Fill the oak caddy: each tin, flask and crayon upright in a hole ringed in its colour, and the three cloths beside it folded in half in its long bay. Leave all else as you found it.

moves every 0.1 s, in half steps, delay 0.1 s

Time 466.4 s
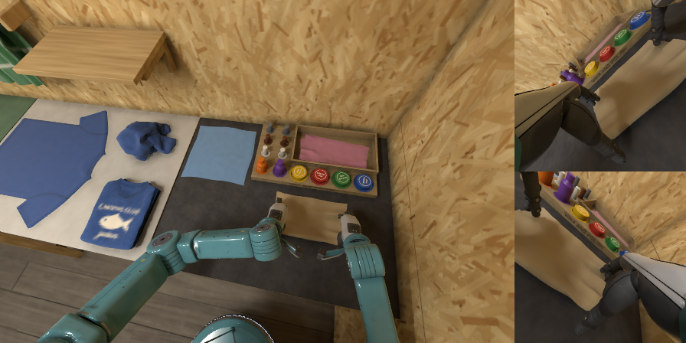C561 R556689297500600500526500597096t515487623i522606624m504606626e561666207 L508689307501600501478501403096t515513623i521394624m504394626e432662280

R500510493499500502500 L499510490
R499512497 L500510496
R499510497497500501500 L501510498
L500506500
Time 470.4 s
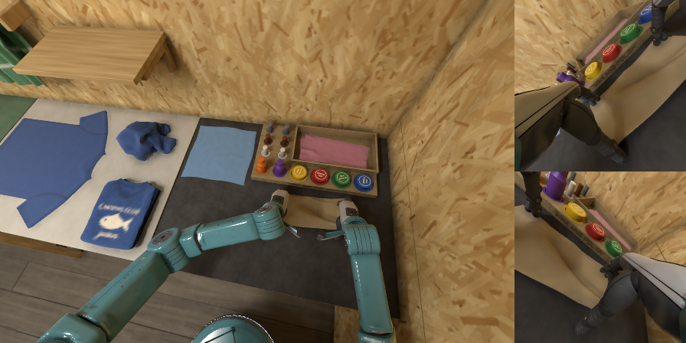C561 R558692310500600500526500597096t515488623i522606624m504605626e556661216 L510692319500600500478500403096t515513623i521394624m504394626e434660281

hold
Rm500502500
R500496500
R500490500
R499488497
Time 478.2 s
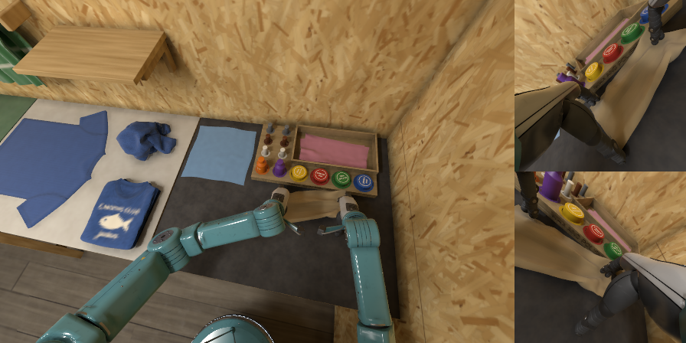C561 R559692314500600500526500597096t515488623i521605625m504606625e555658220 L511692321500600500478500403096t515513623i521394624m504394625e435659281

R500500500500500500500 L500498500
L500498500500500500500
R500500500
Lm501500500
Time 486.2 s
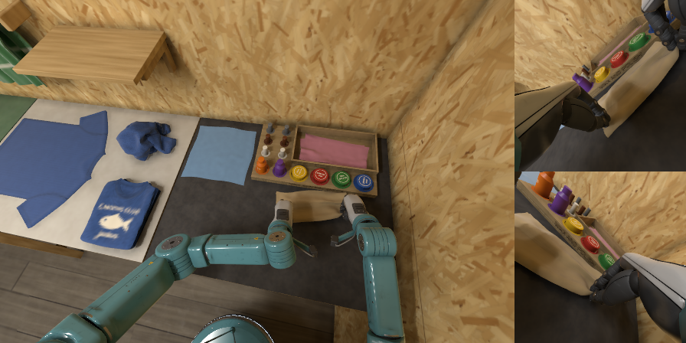C561 R562687316502599516507484599000t514536626i522548625m505548625e559660215 L513687312501599516493516402000t514457625i522454624m505454624e439661278

R499482494503502499500 L501482503503502499500t502499500i500496501m499495501
R499488497 L501488503501502498500
hold
Lt501492497i499503499m500500499
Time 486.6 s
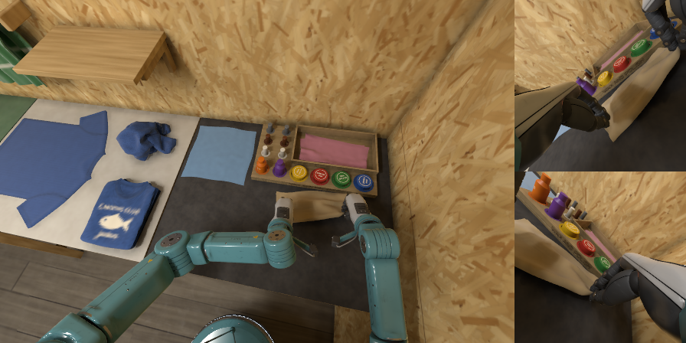C561 R562684315502598517508482598000t514536626i522548625m505548625e560660214 L513684313501598517492517402000t514458625i522449625m504451625e439659279

Lt501494498i499503499m500501500
Lt501497499i500502500
hold
Lt501498499i500501500
Lt501498499m501500500
hold
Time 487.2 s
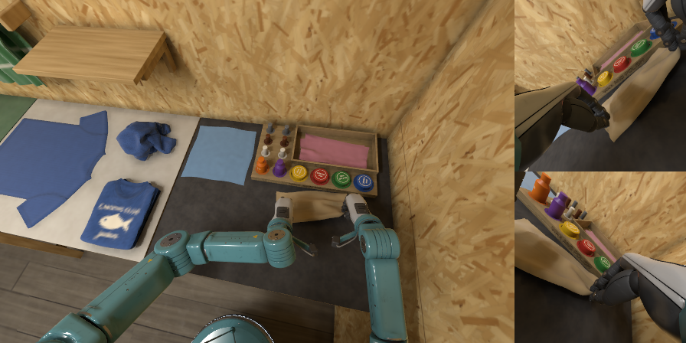C561 R562684315502598517508483598000t514536626i522548625m505548625e560660214 L513684313501598517492517402000t514458625i522449626m504450625e439659279

hold
Lt501497499
hold
hold
hold
Lt501496499
hold
hold
Lt501497499
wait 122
L501502498499498502500t501498500i500499500m500499500
L502506497497496501500t501506500i501492501m499492500
L502508497t501515500i501487500m499485500
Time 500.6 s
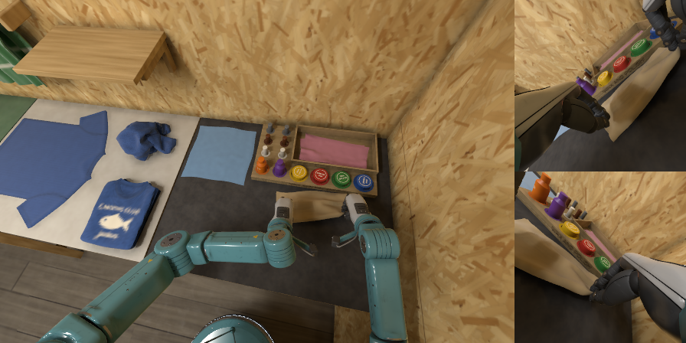C561 R562684315502598517508483598000t514536626i522548625m505548625e560660214 L513684313501599517492517402000t514459625i522449626m505449625e440659279

L499508497497498501500t502512500i500485500m500482501
L499508497497498501500t500513500i499485499m500488500
L499508497496496500500i499490499m500493500
L501510498
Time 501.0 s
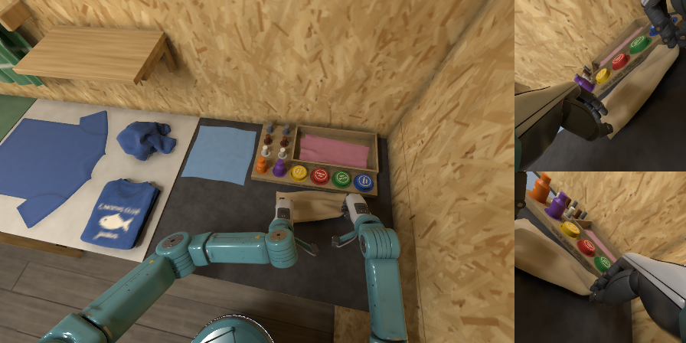C561 R562684315502598517508483598000t514536626i522548625m505548625e560660214 L513686312500599515494515401026t515473625i522433626m504432626e440660278

L501510498497498501500
L501510498497498501500
L501512498497498501500
L501514498497498501500
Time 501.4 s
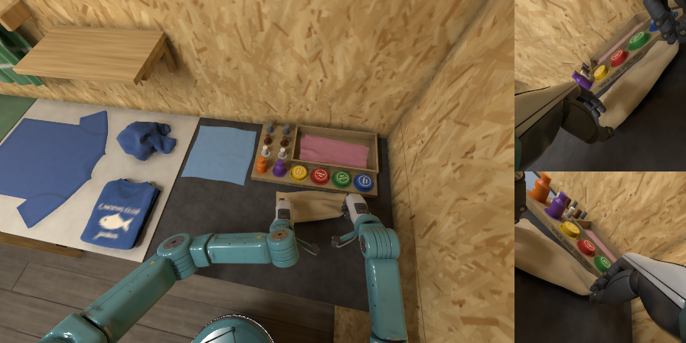C561 R562684315502598517508483598000t514536626i522548625m505548625e560660214 L513688311500599512496512401032t515476625i521430625m504430626e441660277

L499514497497500501500
hold
hold
hold
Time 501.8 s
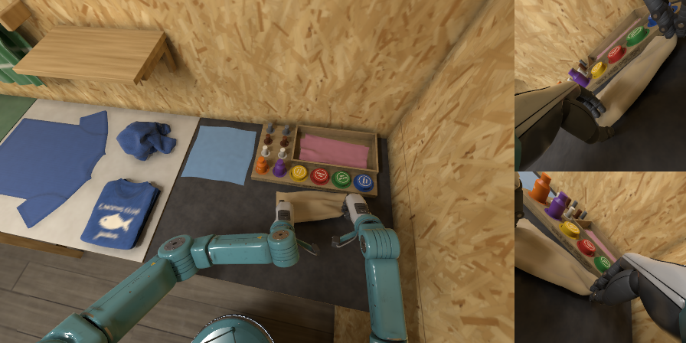C561 R562684315502598517508483598000t514536626i522548625m505548625e560660214 L513690311499599511496511401032t515476625i521430625m504430626e441661277

L502506501
L501512503
L499510502
L499508502
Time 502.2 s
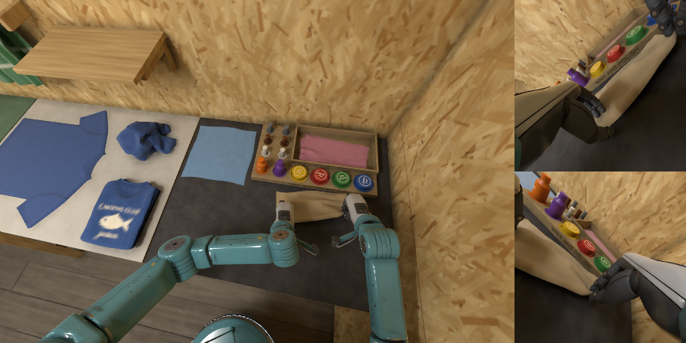C561 R562684315502598517508483598000t514536626i522548625m505548625e560660214 L514691311500599511496511401032t515477625i521430625m504430626e441661277

hold
hold
L498508503504498500500t501496500i500503500m500504500
L498508506t501493500i500505500m500506500
L499508509504500500500t501493500
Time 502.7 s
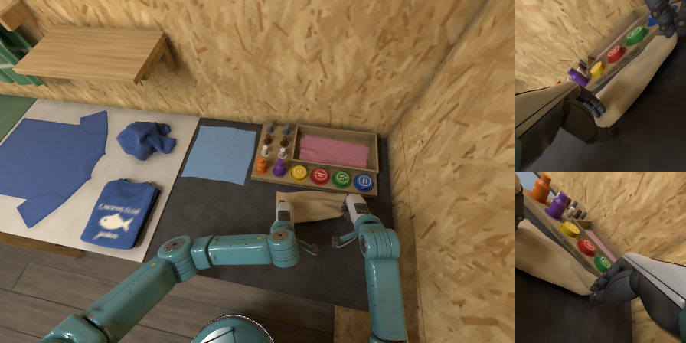C561 R562684315502598517508482598000t514536626i522548625m505548625e560660214 L514691311500599512497512401030t514477625i521432625m504433626e441661276

L498510511506500502500t501492499i500505500m500505499
L497510512506500502500i500502499m500502499
L497512512506498502500t502484496i500507498m500504498
Lt502477494i499510497m500506498
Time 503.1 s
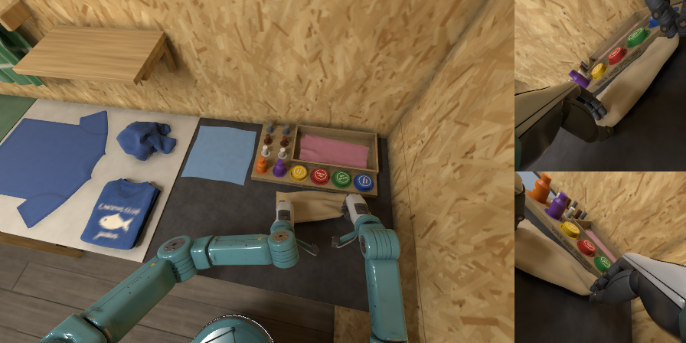C561 R562684315502598517508482598000t514536626i522548625m505548625e560660214 L514691313500599514496514401023t514475625i521437625m504437625e441661277

Lt503475492i499512496m500506498
Lm500505498
Lt501493498i500505499m500503500
Lt500497499i500503499m500501500
Lt500499500i500502500m500500501
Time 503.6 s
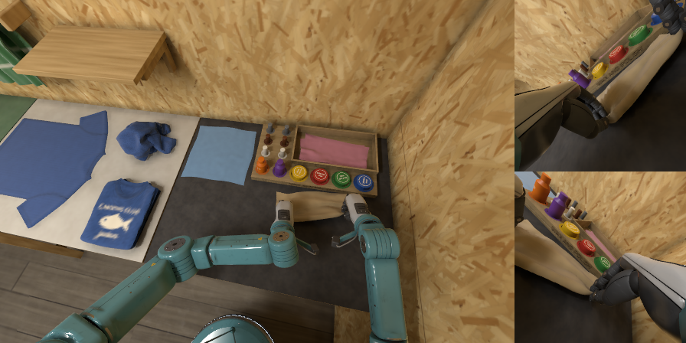C561 R562684315502598517508483598000t514536626i522548625m505548625e560660214 L514692314500599516497516401000t516458621i521444623m504443623e441662276

Lt499501501i500501501
Lt500495499i500504499m500502500
L501502503503500499500t501486494i500510496m501506498
Lt502482492i499513494m501507497
L500502504i499513495
Lm500505498
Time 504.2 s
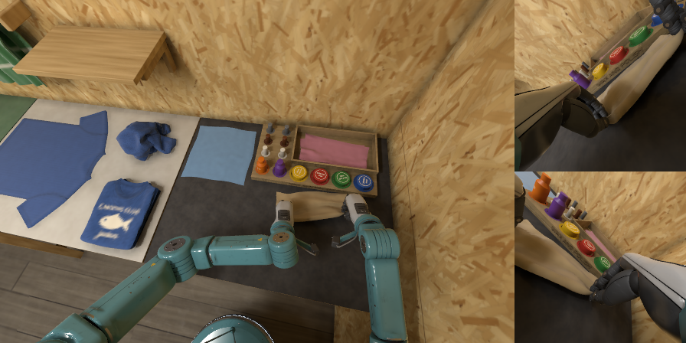C561 R562684315502598517508482598000t514536626i522548625m505548625e560660214 L514692314500598517497517402000t516457621i520444624m505447623e440662276

Lt502482492i500514495
L499502502
Li499514494m500505499
Lt502482492i498515494
Lm500505498
L499502502t502481492m500505498
Li499516493m500506498
hold
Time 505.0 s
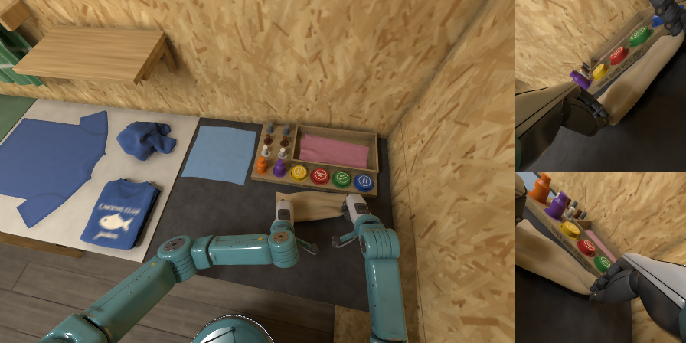C561 R562684315502598517508483598000t514536626i522548625m505548625e560660214 L514692314500598517497517402000t516456622i521445625m504448624e440662277

L499502502t503480491i499517493
L498494499m501506497
L499486497
L501480498500502500500i498515493m501506497
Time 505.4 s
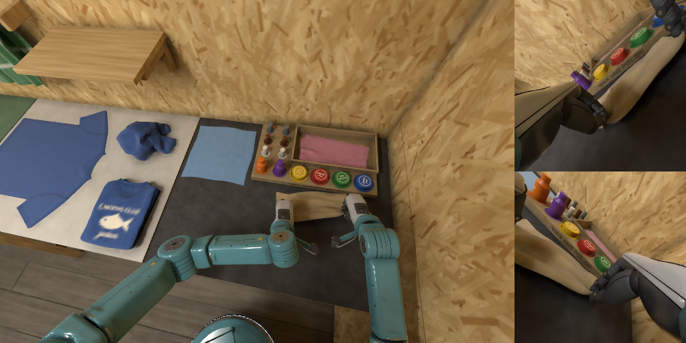C561 R562684315502598517508483598000t514536626i522548625m505548625e560660214 L513690314500598517497517402000t515451620i522448624m504450623e441661277

L501480498
L500480500500504500500
L500480500500504500500t505484492e497488512
L500480500500506500500
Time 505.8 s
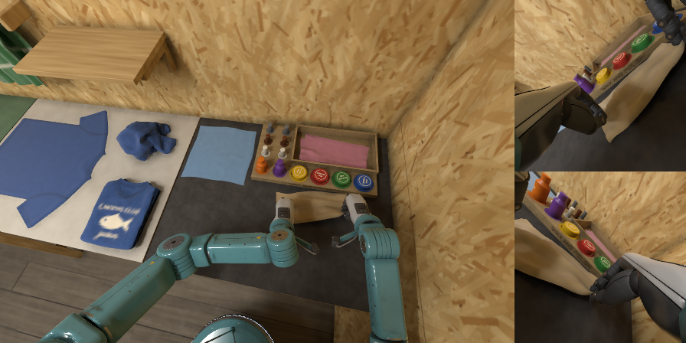C561 R562684315502598517508483598000t514536626i522548625m505548625e560660214 L514687314500598518495518402000t513452621i517445625m504451623e440660278

L499482502500506500500
L500490500
L500496500
hold
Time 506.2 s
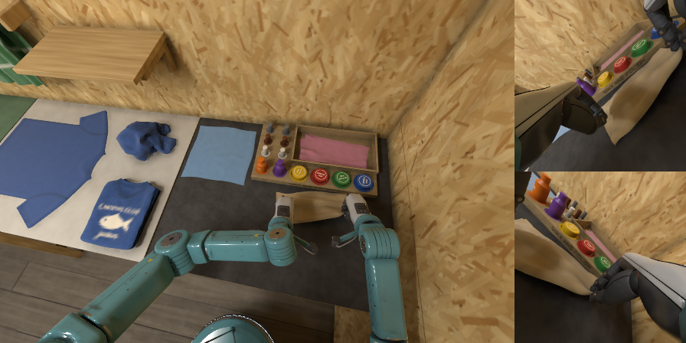C561 R562684315502598517508483598000t514536626i522548625m505548625e560660214 L514684314501598518492518402000t513452621i517445625m504451623e440659280

Lt504491496i503513495m500502499
Lt503499499i504507498m500499501
L500502500498500499500t502503500i502504499m499496502
L500504500496500500500t500518503i501488502m499487503
L500504500494498501500t499535504i501474502m498470503
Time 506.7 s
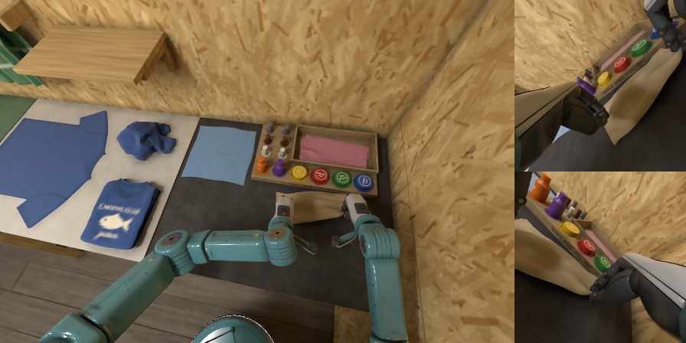C561 R562684315502598517508483598000t514536626i522548625m505548625e560660214 L514684314501599517492517402000t515454621i521446625m504449624e440659280

L501504498t500536502i501471501m500469501
L501504498496498500500i500480499m501479499
L500506500496496500500
L500506500494496501500t500503500i499497499
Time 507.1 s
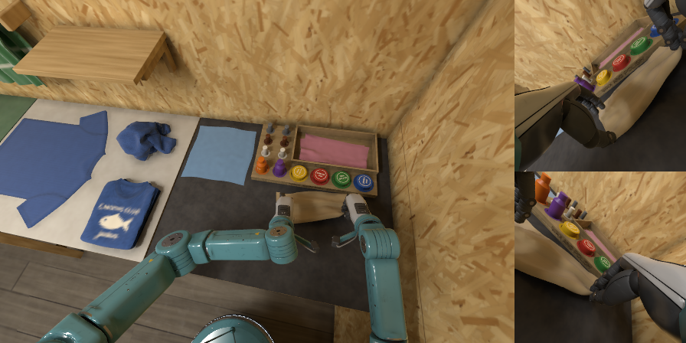C561 R562684315502598517508483598000t514536626i522548625m505548625e560660214 L514685314501599514493514401055t515488624i522418627m503418626e440658279

L500504500494498501500
L500504500
L500504500496500500500
L501506498496498500500t501499501i500501500
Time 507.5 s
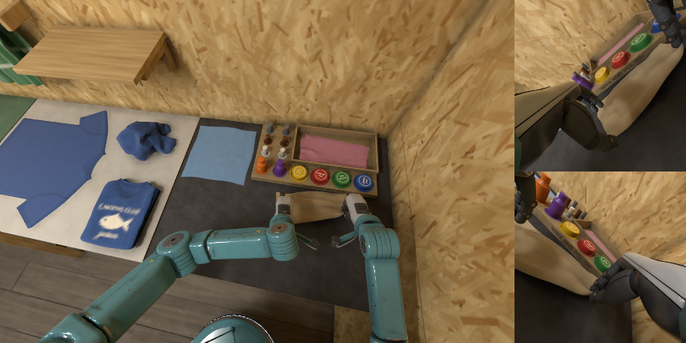C561 R562684315502598517508483598000t514536626i522548625m505548625e560660214 L514686314500599510495510401061t514491624i521415626m504416626e441658279

L503506499494498501500
L500508500494498501500
L499506502
L499506502496500500500
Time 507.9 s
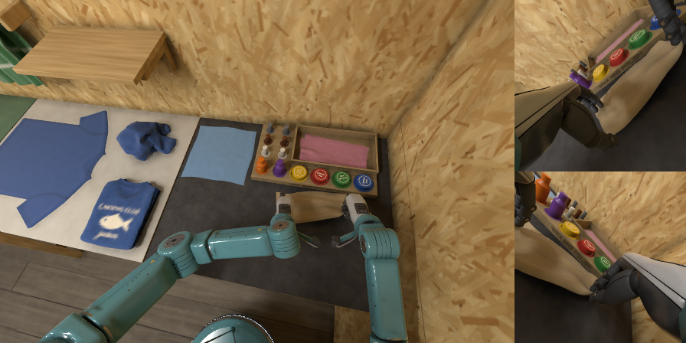C561 R562684315502598517508483598000t514536626i522548625m505548625e560660214 L514687313500600506496506400060t515491625i521416626m504416626e442658278

L500506500496500500500
L500508500496500500500
L500508500497500501500
L500508500497498501500
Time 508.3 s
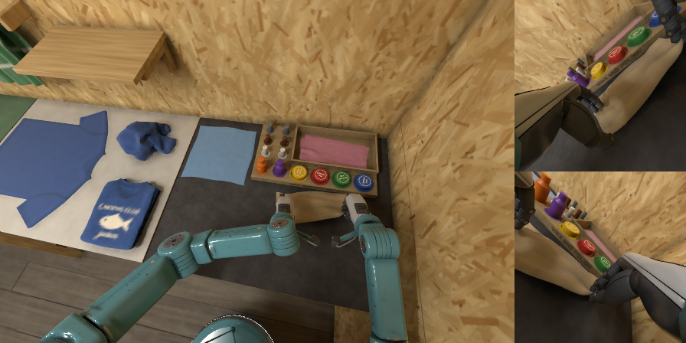C561 R562684315502598517508483598000t514536626i522548625m505548625e560660214 L514688313500600504496504400060t515490625i521416626m504416626e442659278

L500508500
L500510500497500501500
L500510500
L500508500
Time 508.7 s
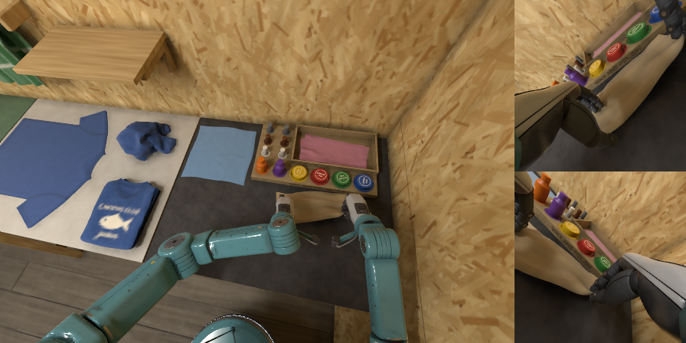C561 R562684315502598517508483598000t514536626i522548625m505548625e560660214 L514690313499600502497502400060t515490625i521416626m504416626e442659278

hold
hold
hold
L500502500
L500506500
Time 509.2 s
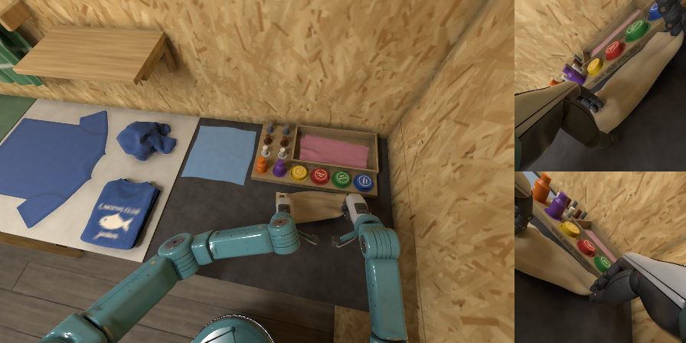C561 R562684315502598517508483598000t514536626i522548625m505548625e560660214 L514691313499600501497501400060t515490625i521416626m504416626e442659278

L501506503
L500504504
L500502507
L500502507
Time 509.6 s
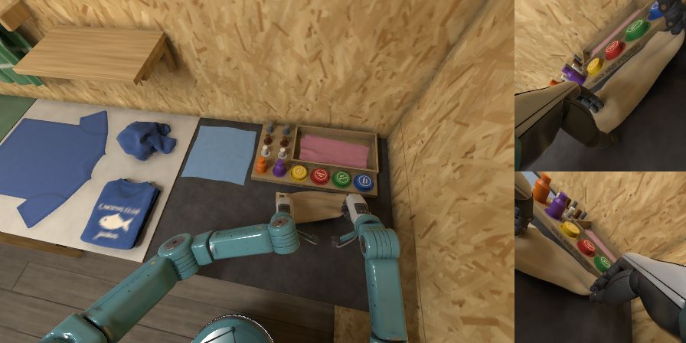C561 R562684315502598517508482598000t514536626i522548625m505548625e560660214 L514692314499600502497502400059t515490625i521416626m504417625e442660277

L501502510i500499499
L501502510
L500502512m501498500
L500502512m501497500
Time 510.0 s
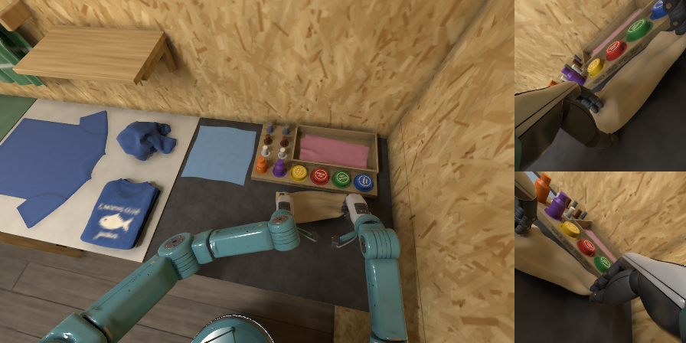C561 R562684315502598517508483598000t514536626i522548625m505548625e560660214 L514692316499600502497502400059t515491625i521416625m504418625e442659278

L501502510
Lm500497500
Li500500501m500497501
hold
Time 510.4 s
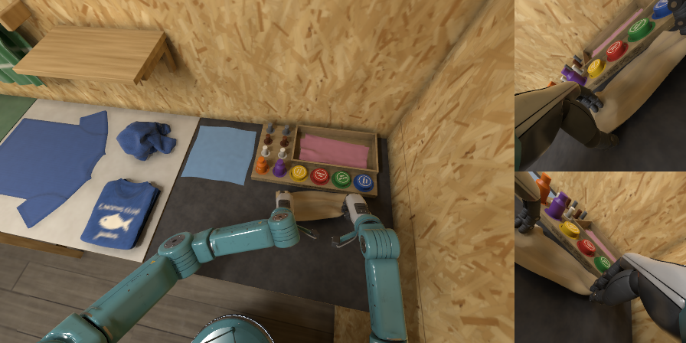C561 R562684315502598517508483598000t514536626i522548625m505548625e560660214 L514692317499600502497501400060t515491625i521416625m505415625e442658278

Li500499501m499498501
Li500499500m499498500
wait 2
Li500498500
L500502500500500500500
L498500499506500499500
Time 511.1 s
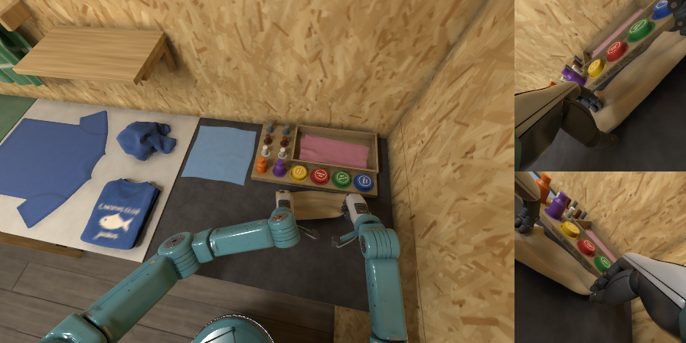C561 R562684315502598517508483598000t514536626i522548625m505548625e560660214 L514692317499600502497502400060t515491625i521416626m504415625e442658278

L499496497510500499500i501498500m500499501
L499498497507500500500m500501500
Li500501500
L500500500
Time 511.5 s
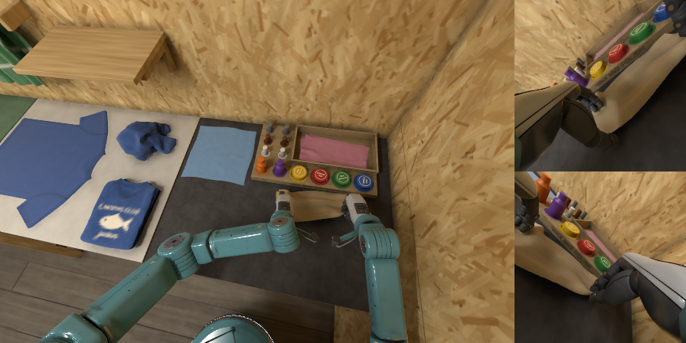C561 R562684315502598517508483598000t514536626i522548625m505548625e560660214 L514691317500600506497506400060t516491625i521415626m504415625e442659278

Lm500501500
Lt499500499
hold
hold
L501500503
L501500503502500501500
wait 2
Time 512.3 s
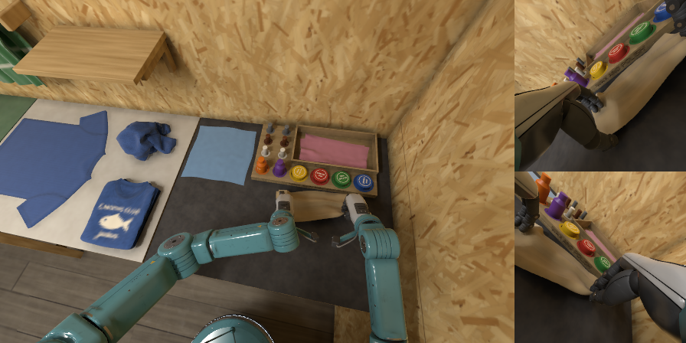C561 R562684315502598517508483598000t514536626i522548625m505548625e560660214 L514692317499600507497507400060t515491624i521416626m504416625e442659278

Lt500494501i500504500m500505500
L501500498
L501500498503500499500i500504500m500505500
Lt500496500i500505500m500505500
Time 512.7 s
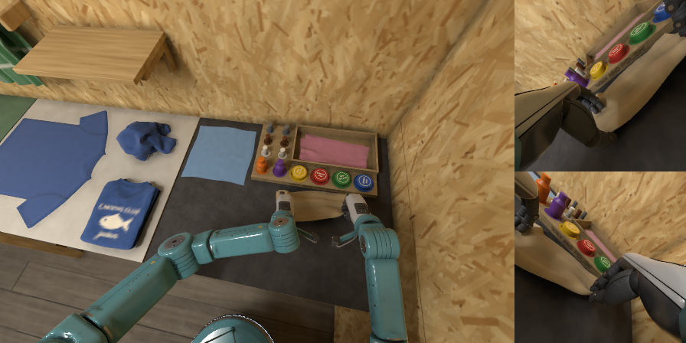C561 R562684315502598517508483598000t514536626i522548625m505548625e560660214 L514691317499600508497508400051t515486625i521420626m504420625e442659278

L498502499t500497500i500505500m500505500
L498502499503500499500t500496500i500505500m500505500
Lt500496500i500506500m500505500
L501502498t500495500i500506500m500505500
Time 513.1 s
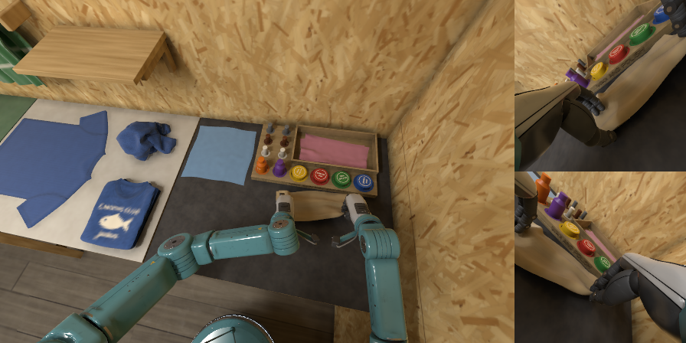C561 R562684315502598517508483598000t514536626i522548625m505548625e560660214 L514691317500600509497509400044t515484625i521425626m504426625e442660278

L501502498502500501500t500495500i500506500m500505500
L501502498504500500500t500494500i500506500m500505500
L500502500504500500500t500494500i500506500m500505500
L500504500504500500500t500493500i500506500m500505500
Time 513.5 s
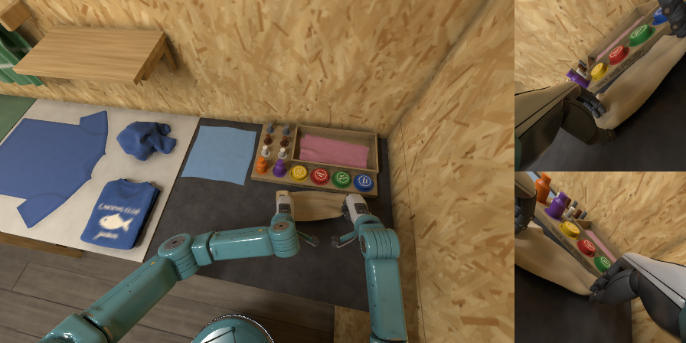C561 R562684315502598517508483598000t514536626i522548625m505548625e560660214 L514691316500599511497511401032t515480625i521434626m504433625e442660277

L500504500504500500500t501492500i500506500m500505500
L498504499504500500500t501491499i500507500m500505500
L498506499504500500500t501491499i500507500m500505500
L500506500504500500500t500492499i500507499m500505500
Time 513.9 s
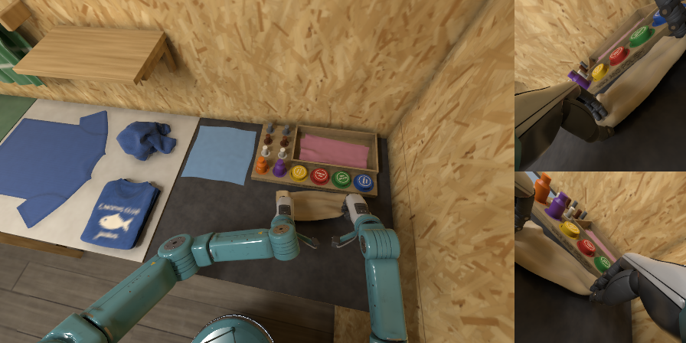C561 R562684315502598517508483598000t514536626i522548625m505548625e560660214 L514691316500599513497513401020t515475625i521440626m504438625e441660277

Li500507500m500505500
L499506502503500499500t500494500i500506500m500505500
Lt500494500i500507499m500506500
L499506502t500493500i500506498m500506500
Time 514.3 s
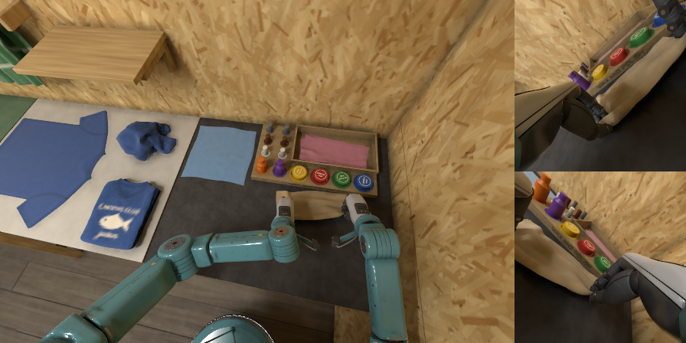C561 R562684315502598517508482598000t514536626i522548625m505548625e560660214 L514691316500599515497515401008t515470625i521449626m504445626e441661277

Lt500491499m500506499
Lt500490499m500506499
Lt501490499
Lt501490499m500503500
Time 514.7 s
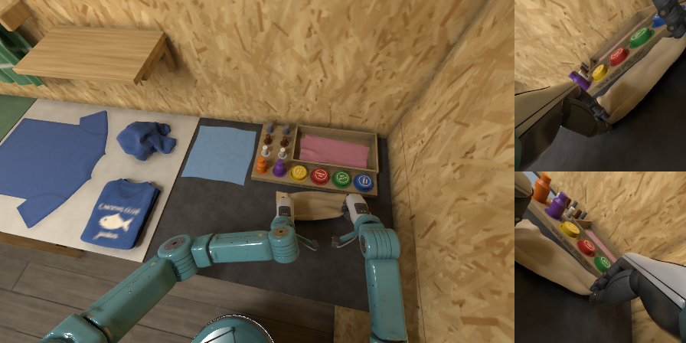C561 R562684315502598517508482598000t514536626i522548625m505548625e560660214 L514691316500599515497515401000t515466626i521451625m504451625e441661277

Lt501489497i499503499m500502499
Lt502478493i499511496m501506497
Lt503469487i498518492m501510495
Lt504466485i497519491m501511494
